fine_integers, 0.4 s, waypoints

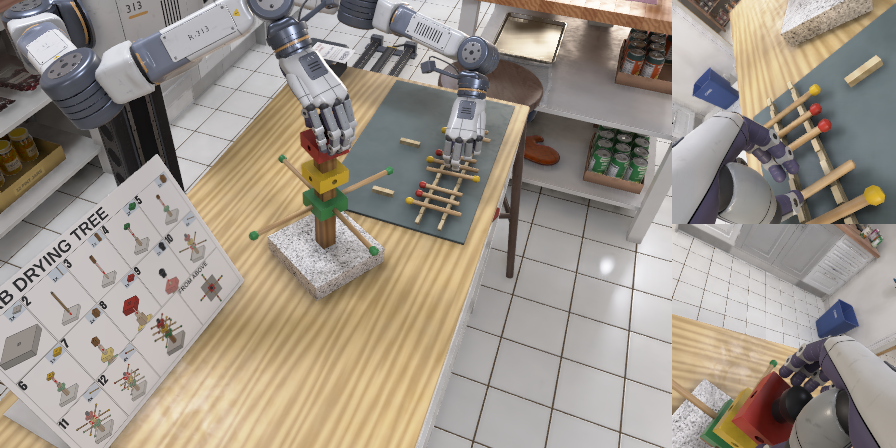R 672 -44 301, 0 1 -100, 100 -8 0, 67, tips 15 6 124, 21 88 126, 4 88 126, -13 88 122, -28 86 109. L 720 308 66, 7 2 -100, -41 91 -1, 14, tips 15 -32 124, 24 -61 125, 6 -62 125, -10 -40 66, -22 -39 59. Base. Camera 1229 -622 882, -48 52 -70, 73 68 1
67154,-4402,30109,-23049,-21287,-71,6742,1497,555,12440,2119,8832,12559,364,8760,12562,-1283,8776,12154,-2776,8646,10929,72042,30761,6566,-6436,30019,123,1397,1518,-3225,12441,2396,-6089,12499,627,-6153,12519,-998,-4032,6604,-2162,-3931,5945,0,0,0

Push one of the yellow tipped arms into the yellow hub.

67492,-4215,28874,-23918,-20281,-91,5560,1503,1178,12440,2118,8249,12559,367,8030,12564,-1281,8047,12154,-2723,7744,10894,72201,31090,6063,-6510,29943,173,1405,1550,-3221,12495,2400,-6096,12499,624,-6124,12451,-999,-4034,6615,-2135,-3954,5989,4,5,-1
